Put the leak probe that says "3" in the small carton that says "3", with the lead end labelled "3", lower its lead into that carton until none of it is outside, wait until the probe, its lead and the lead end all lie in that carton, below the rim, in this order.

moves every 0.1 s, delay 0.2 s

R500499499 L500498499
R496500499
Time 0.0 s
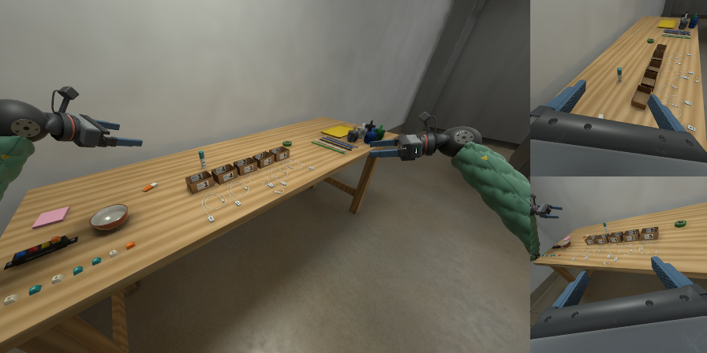C533 R593565395415529544547508588110e677612268 L390550389536542583582527450110e320611265

R489503501500501499500 L501498498
R478506503499503498500 L501499498
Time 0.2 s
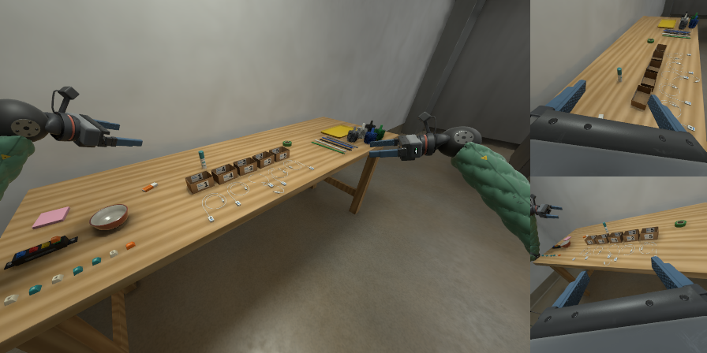C533 R593565395415529544547508588110e677612268 L390550389537542583582527450110e319611265

R468509505498505497500
R460512507498506496500
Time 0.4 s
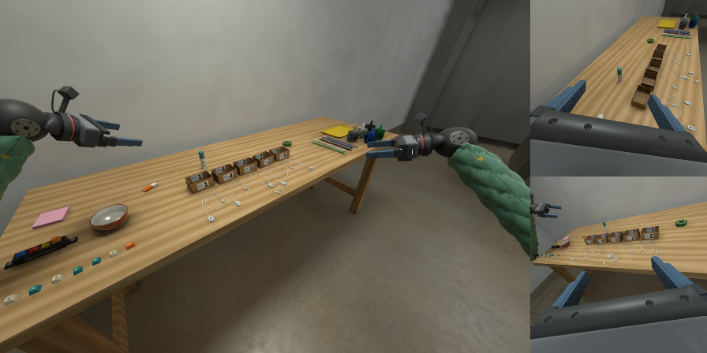C533 R589567396416530545549508587110e676612270 L390550389536542583582527450110e319611265

R455514508498506496500
R451515508498507496500
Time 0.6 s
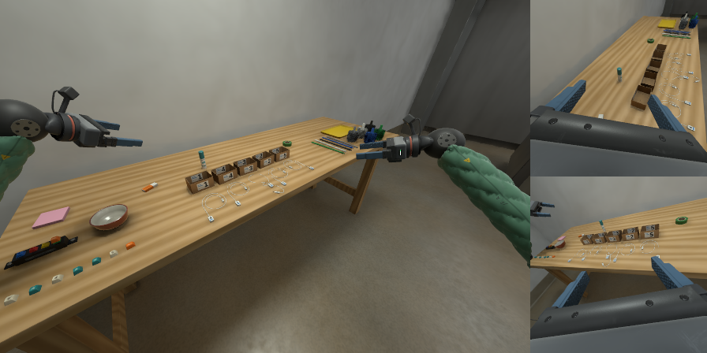C533 R583568397418532547552508585110e676612271 L390550389536542583582527450110e320611265

R451516508498507495500
R451515508498507495500
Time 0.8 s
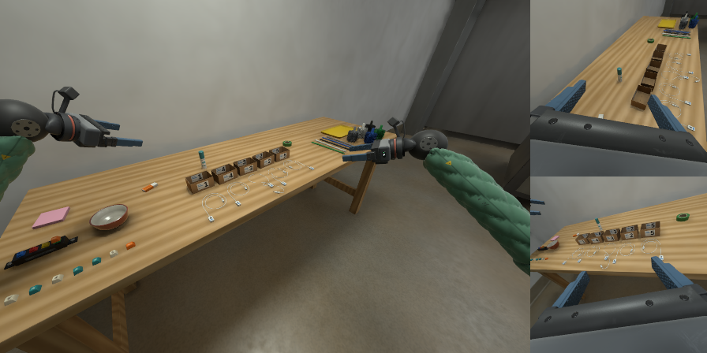C533 R573572399421536550556508583110e674612275 L390550389536542583582527450110e320611265

R452514508498507495500
R453515508498507496500
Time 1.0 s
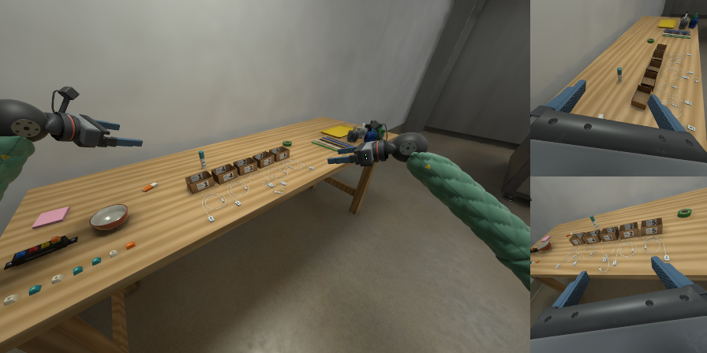C533 R562575401425539553560507580110e672612281 L390550389536542583582527450110e320611265

R452516507498506496500
R453517507498506495500
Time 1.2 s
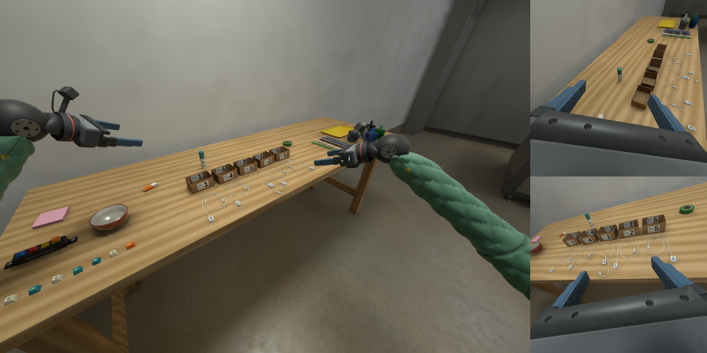C533 R550580403430543557565506576110e665614291 L391550388536542583583527450110e320611265

R452519507498507495484
R454519508498507495500
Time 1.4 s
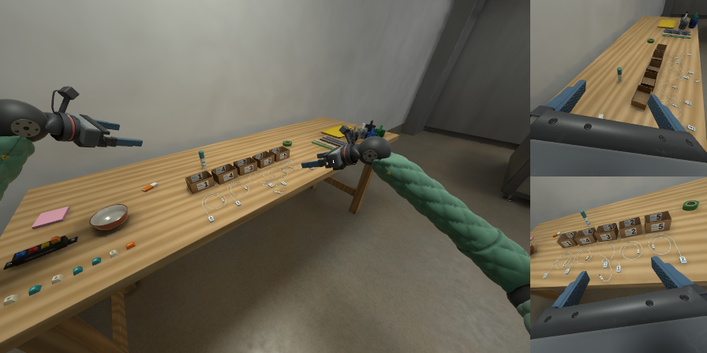C533 R542582405433546558568505574110e662615294 L391550388536542583583527450110e320611265

R455520507497507496467
R458521507497507496500
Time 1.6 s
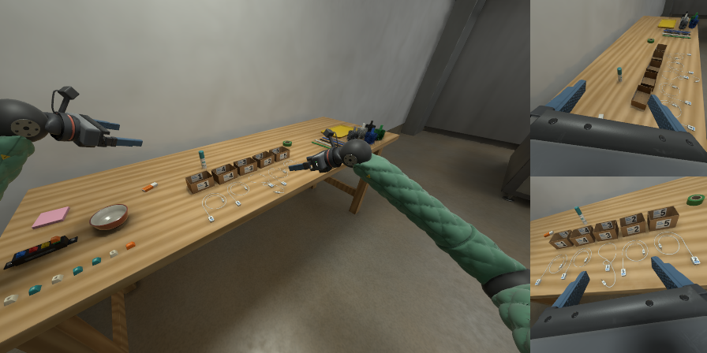C533 R530588407439550562572503569109e652618304 L391550388536542583583527450110e320611265

R464521506498506496475
R470519504499505496500
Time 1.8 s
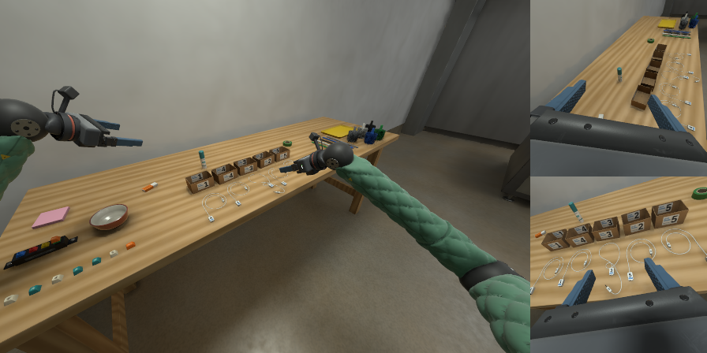C533 R521593409444553563576503565077e644621310 L391550388536542583583527450110e320611264

R477516502499504497493
R483513502499504498500
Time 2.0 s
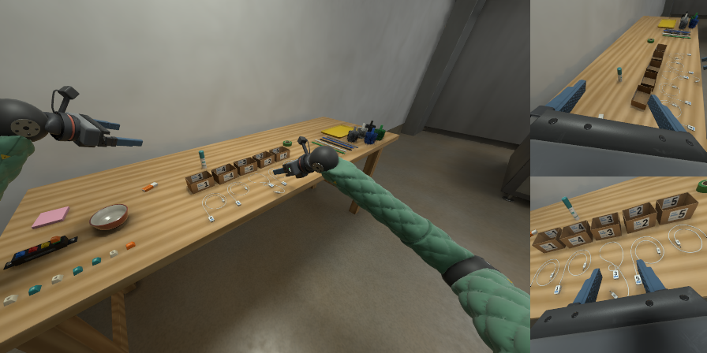C533 R515596410447555564578502563062e641622312 L391550388536542583583527450110e320611264

R489510501
R494506500500501499500
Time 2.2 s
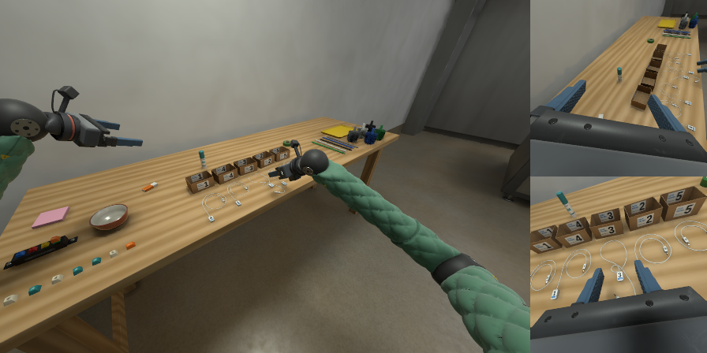C533 R510600410450557566580501560055e634625316 L391550388536542583582527450110e320611264

hold
hold
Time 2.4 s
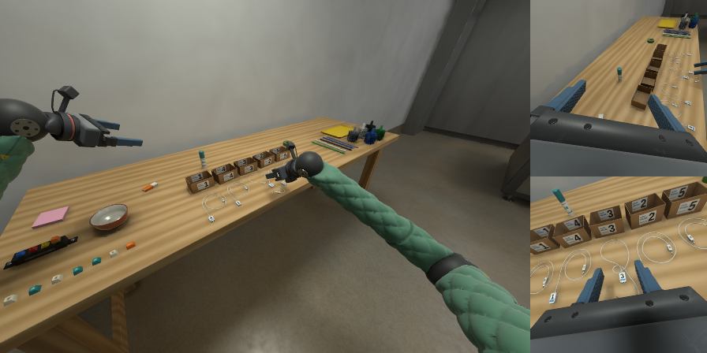C533 R509602411451557566580500560055e633625316 L391550388536542583583527450110e320611264

hold
hold
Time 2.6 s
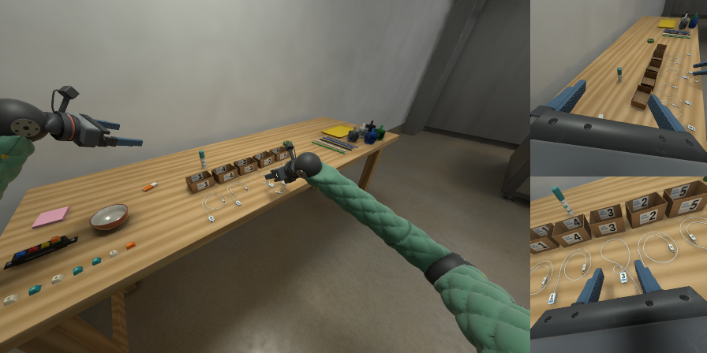C533 R508602411451557566580500560055e633626317 L391550388537542583582527450110e320611265

R501498499 L501498499
R502497499
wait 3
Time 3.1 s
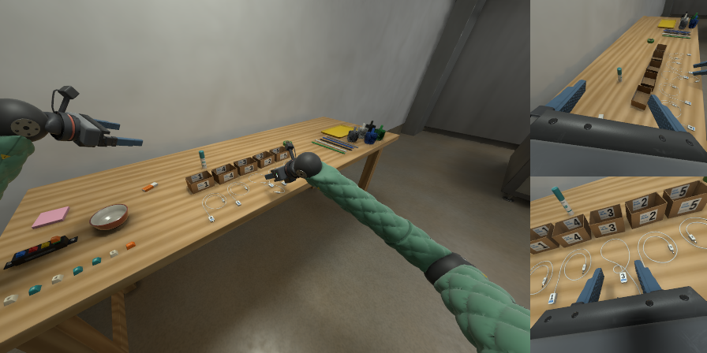C533 R508602411451557566580500560055e633625316 L391550388537542583582527450110e320611265

R500505500500500500490
R498512502500500500472
R497519503
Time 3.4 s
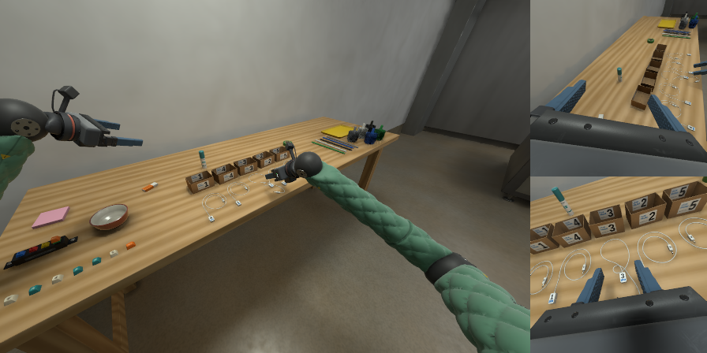C533 R508602411451557566580500560055e633625317 L391550388537542583582527450110e320611265

R497521504499499500500
R498518503
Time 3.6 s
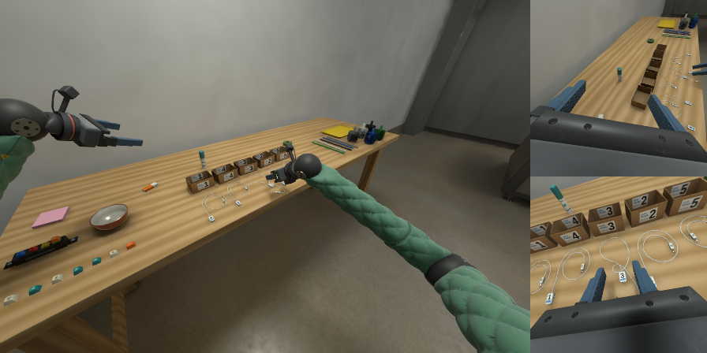C533 R508605412451557566580500560028e632628315 L391550388537542583582527450110e320611265

R499514503
R499511501
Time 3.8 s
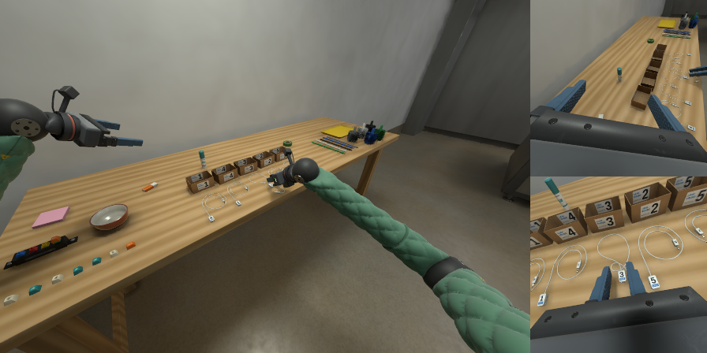C533 R507609412451558565580500560027e632629315 L391550388537542583582527450110e320611265

R500508499
R501504499
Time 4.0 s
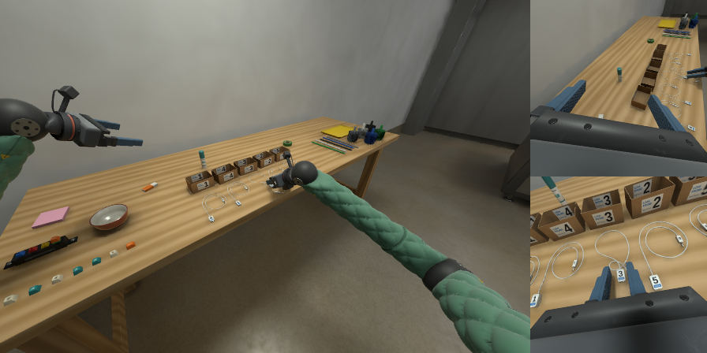C533 R507613413451558565580500560027e631630314 L391550388537542583582527450110e320611265

hold
hold
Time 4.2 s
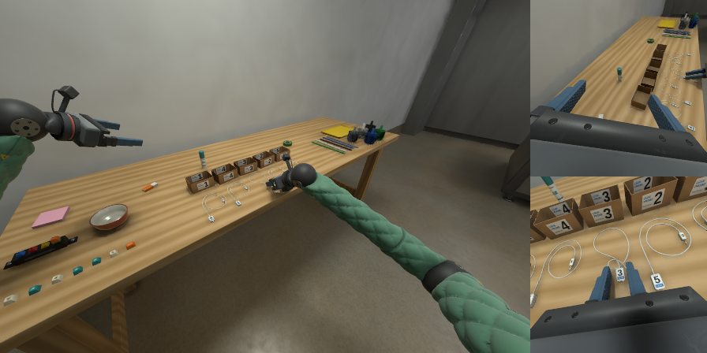C533 R507615413451558565580500560027e631631313 L391550388537542583582527450110e320611265

R501498499501500500473
hold
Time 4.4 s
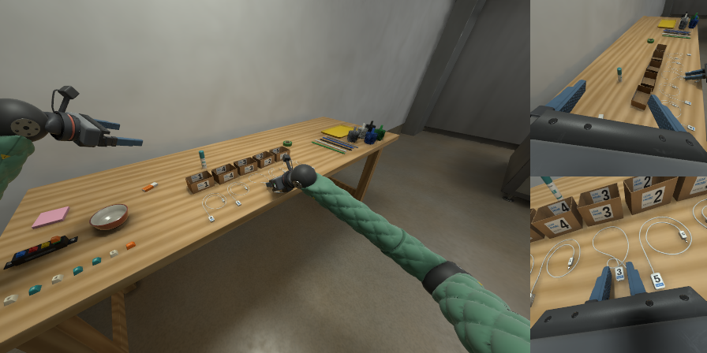C533 R507615413451558565580500560027e631631313 L391550388537542583582527450110e320611265

R501498498500500500500
hold
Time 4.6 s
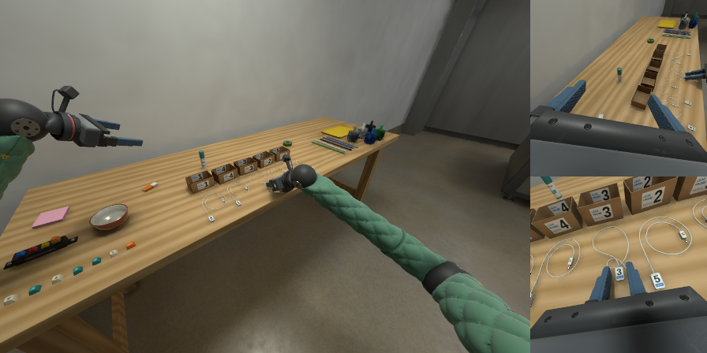C533 R507615413451558565580500560014e631632313 L391550388537542583582527450110e320611265

R500499499
hold
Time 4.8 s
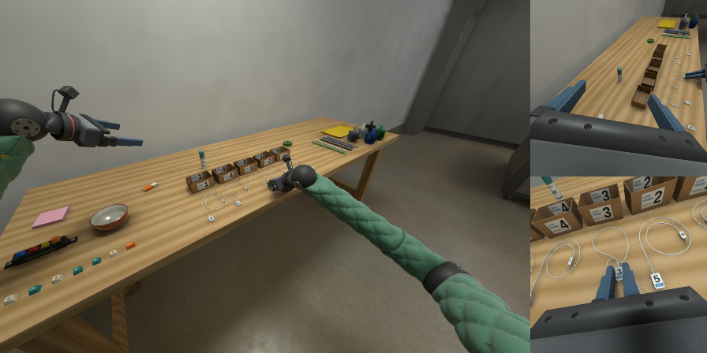C533 R507615413451558565580500560014e631631313 L391550388537542583582527450110e320611265

hold
R501498499
hold
